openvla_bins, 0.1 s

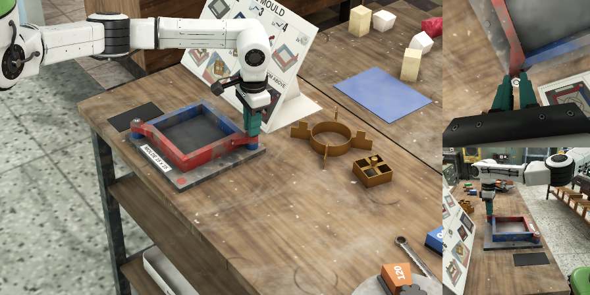R 76 -49 1780, 1 78 63, -40 -57 71, 16. Base. Camera 1164, -1 -77 -63

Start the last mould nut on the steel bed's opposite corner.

128 128 128 128 160 154 0 128 128 128
